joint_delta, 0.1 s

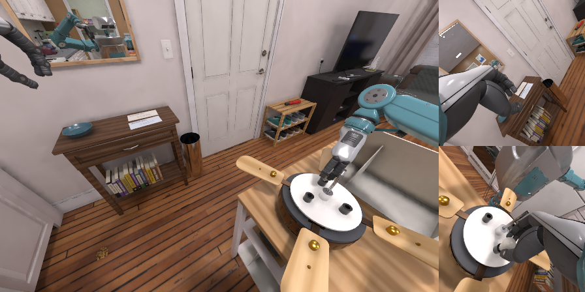R joints 97 56 -83 74 122 -106 -107, 475 -345 196, 4 0 -100, -65 76 -2, 28, tips 16 23 125, 22 66 126, 4 67 126. L joints 142 75 -90 109 80 -79 37, 507 389 465, 34 1 -94, -94 -5 -34, 26, tips 15 -26 124, 21 -68 125, 5 -68 125. Torso joints 259. Base. Head 0 39. Camera 174 0 544, 78 0 -63, 0 -100 0

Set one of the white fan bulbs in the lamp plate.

R482569521572511621683485t500513497i499489497m500498499 L500500500500500500500499t500500500i500499500m500501500 B500500500 E500500
